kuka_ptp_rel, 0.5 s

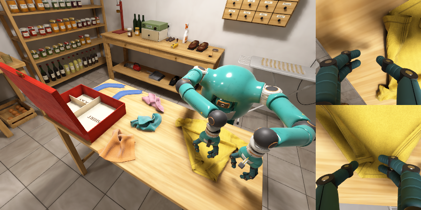R joints 130 32 -79 58 100 -95 -44, 610 1 70, -1 0 -100, -16 99 0, 40, tips 0 -29 145, 12 28 146, -12 28 147. L joints 117 53 -63 71 -89 103 -70, 621 168 78, -1 0 -100, -43 -90 1, 31, tips 0 25 145, 12 -24 147, -12 -23 147. Torso joints 330. Base. Camera 1116 -7 714, -68 -37 -63, -51 86 5

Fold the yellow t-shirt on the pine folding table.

R: PTP_REL {A1 -1.45, A2 -0.62, A3 -0.23, A4 -0.86, A5 -1.01, A6 1.19, A7 -0.74}
R: GRIP(43.9)
R: SET_thumb({thumb_x 0.0, thumb_y -1.9, thumb_z 0.0})
R: SET_index({index_x 0.0, index_y 1.9, index_z 0.1})
R: SET_middle({middle_x 0.0, middle_y 1.9, middle_z 0.1})
L: GRIP(31.4)
